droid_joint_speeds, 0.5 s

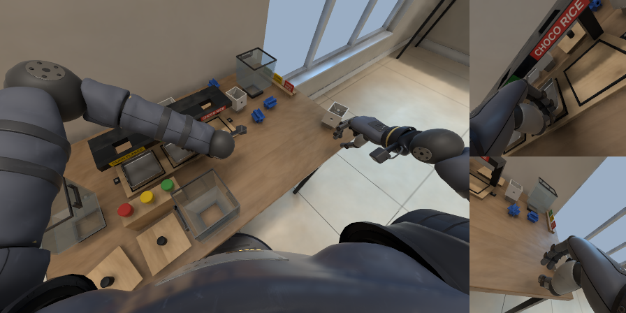R joints -57 60 48 130 62 -39 10, 400 -410 852, 25 4 -97, 95 16 26, 16, tips 15 31 124, 24 63 125, 7 62 125, -10 40 66, -22 39 59. L joints 93 7 -122 106 55 -100 134, 484 72 786, 8 25 -96, -85 -49 -20, 0, tips 16 -41 123, 25 -52 124, 7 -53 125, -10 -41 57, -20 -38 54. Torso joints 610. Base. Camera 118 -11 1307, 52 -8 -85, -16 -99 0

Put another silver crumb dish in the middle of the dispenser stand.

[0.00, 0.00, -0.03, -0.01, -0.02, 0.02, 0.00, 0.83, 0.000, 0.000, 0.000, 0.000, 0.000, 0.000, 0.000, 0.000, 0.000, 0.000, 0.000, 0.000, 0.000, 0.000, 0.000, -0.02, 0.03, -0.06, -0.03, -0.05, 0.07, 0.00, 1.00, 0.000, 0.000, 0.000, 0.000, 0.000, 0.000, 0.000, 0.000, 0.000, 0.000, 0.000, 0.000, 0.000, 0.000, 0.000, 0.007, 0.000, 0.000, 0.000]
